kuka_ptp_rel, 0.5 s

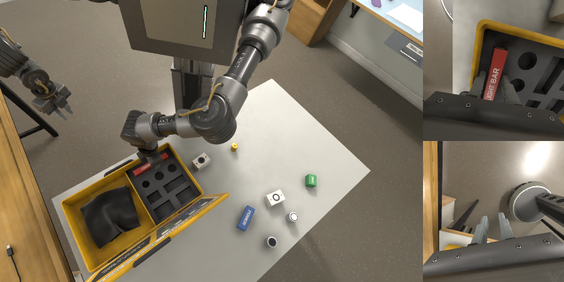R joints 95 71 -124 132 -67 -17 71, 319 -421 149, 0 0 -100, -97 25 0, 24. L joints 77 -12 -115 79 -66 -9 137, 415 -61 51, 0 0 -100, 71 70 0, 35. Torso joints 845. Camera 720 153 875, -48 0 -88, -15 98 9

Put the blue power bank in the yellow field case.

R: PTP_REL {A1 -0.17, A2 -0.21, A3 -0.04, A4 -0.05, A5 0.12, A6 -0.16, A7 0.13}
L: PTP_REL {A1 6.99, A2 10.36, A3 4.41, A4 17.13, A5 -4.40, A6 0.20, A7 7.10}
SET_torso({t1 1.2})
